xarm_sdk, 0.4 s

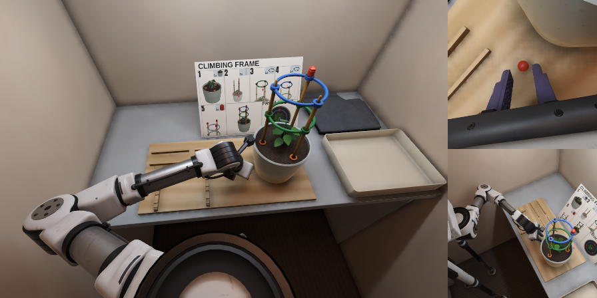R 629 -99 859, 39 -27 -88, -57 -82 0, 30. Camera 245 -7 1462, 62 -6 -78, -10 -100 0
arm.set_servo_cartesian([628.5, -99.1, 858.7, -179.9, -28.0, -35.1])
arm.set_gripper_position(230)

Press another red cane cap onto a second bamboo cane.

arm.set_servo_cartesian([639.5, -107.6, 833.5, -179.9, -28.0, -35.1])
